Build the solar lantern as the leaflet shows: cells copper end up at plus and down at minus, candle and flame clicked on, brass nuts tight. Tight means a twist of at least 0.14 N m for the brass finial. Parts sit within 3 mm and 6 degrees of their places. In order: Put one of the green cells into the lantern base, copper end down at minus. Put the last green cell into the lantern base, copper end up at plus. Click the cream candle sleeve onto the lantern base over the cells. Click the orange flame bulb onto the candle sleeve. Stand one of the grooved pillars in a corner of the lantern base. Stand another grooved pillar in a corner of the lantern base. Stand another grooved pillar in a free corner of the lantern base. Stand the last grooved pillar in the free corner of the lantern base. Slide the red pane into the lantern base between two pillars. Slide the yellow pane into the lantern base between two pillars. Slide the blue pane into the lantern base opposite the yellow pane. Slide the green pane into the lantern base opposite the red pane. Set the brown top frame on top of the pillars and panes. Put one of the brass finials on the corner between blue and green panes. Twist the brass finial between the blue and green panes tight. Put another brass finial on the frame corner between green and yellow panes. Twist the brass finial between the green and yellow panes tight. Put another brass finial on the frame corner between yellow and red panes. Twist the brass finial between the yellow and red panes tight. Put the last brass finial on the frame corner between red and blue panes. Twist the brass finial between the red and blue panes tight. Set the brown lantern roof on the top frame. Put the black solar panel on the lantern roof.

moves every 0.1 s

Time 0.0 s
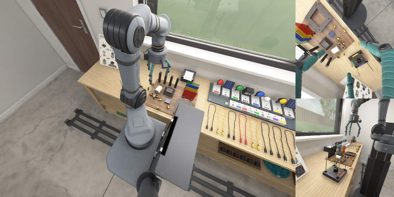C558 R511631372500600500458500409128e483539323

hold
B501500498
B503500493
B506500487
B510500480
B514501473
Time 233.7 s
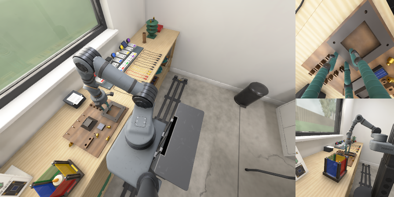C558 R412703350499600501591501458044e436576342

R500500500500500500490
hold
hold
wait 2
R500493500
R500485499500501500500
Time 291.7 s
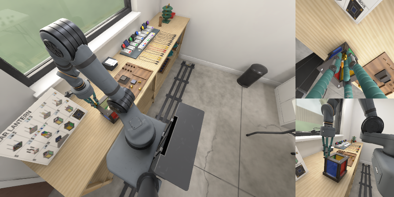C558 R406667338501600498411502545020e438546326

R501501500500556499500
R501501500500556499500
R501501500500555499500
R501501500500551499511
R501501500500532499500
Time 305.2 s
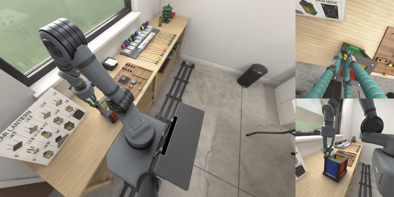C558 R406667339499600499452501588021e438545326

R500500500499554499500
R500500500500535500500
R501500500500515499500
hold
hold
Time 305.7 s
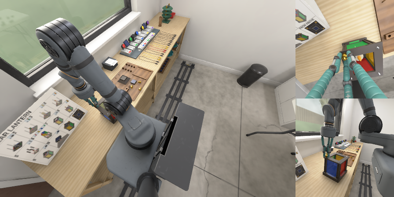C558 R406667338499600498512502599021e437545324

R501500500500501499512
hold
hold
hold
hold
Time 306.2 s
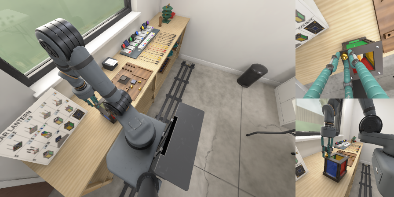C558 R406667338500600498513502599033e437545324

hold
R499494500
R500486500
R501477500
R502473501500500500507
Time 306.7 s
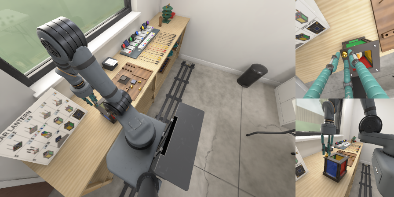C558 R406663338500600498513502599033e441543322

R509477508500501500500e524494499
R519485517499503500500
R531494527499504500500
R539502533500504500500
R543508536500505499500
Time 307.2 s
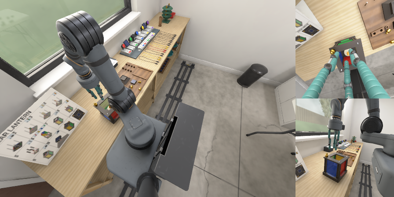C558 R418655349499600498518502598040e454541325

R544511537500505499500
R543514537501505499500
R543516537501505500500
R542517536501505500500
R542518536501505499500
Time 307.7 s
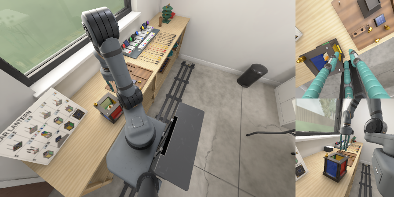C558 R442662370499600498528502596040e464543340

R542519536501505499500
R541520536501505499500
R540521535501505500500
R540523535501505500500
R540525535501505499500
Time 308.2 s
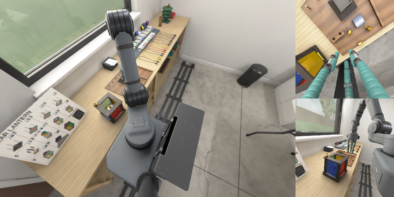C558 R464674389499600498537502593040e474551359

R538527533501505499500
R533529529502504499500
R526528523502504500500
R516522515
R507515507501501499500
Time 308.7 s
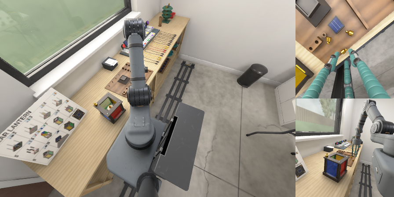C558 R480688402499600499544501590040e484563375

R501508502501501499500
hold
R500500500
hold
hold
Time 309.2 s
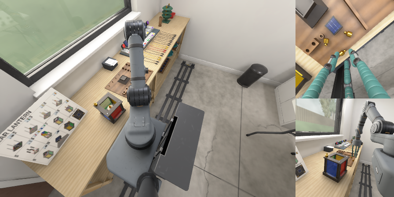C558 R481691403500600500544500590040e484565376

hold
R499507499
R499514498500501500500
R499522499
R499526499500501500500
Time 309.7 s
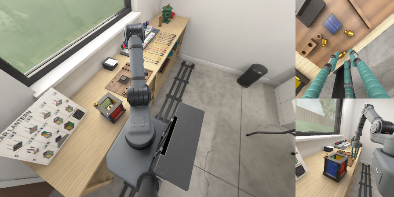C558 R481698403500600499545500589040e483569379

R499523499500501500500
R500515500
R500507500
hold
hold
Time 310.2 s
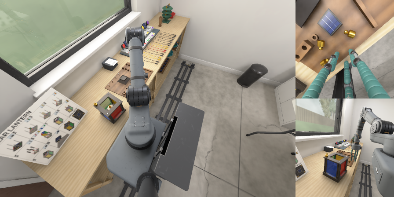C558 R481704403500600499546500589040e483575383

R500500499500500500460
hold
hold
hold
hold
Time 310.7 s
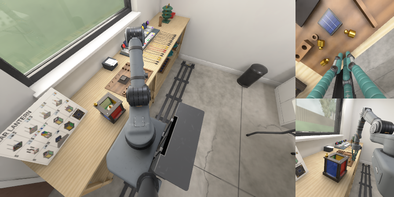C558 R481704403500600499546500589015e483575383

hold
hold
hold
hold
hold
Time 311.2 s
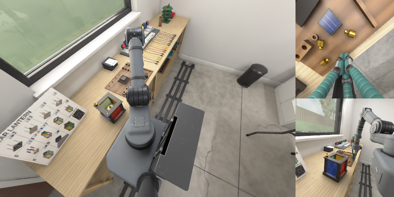C558 R481704403500600499546500589002e483575383

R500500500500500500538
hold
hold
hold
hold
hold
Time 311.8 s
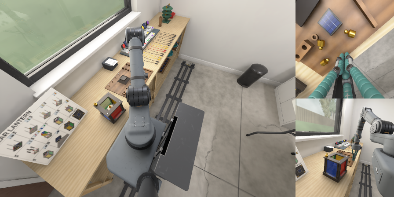C558 R481704403500600499546500589008e483575383

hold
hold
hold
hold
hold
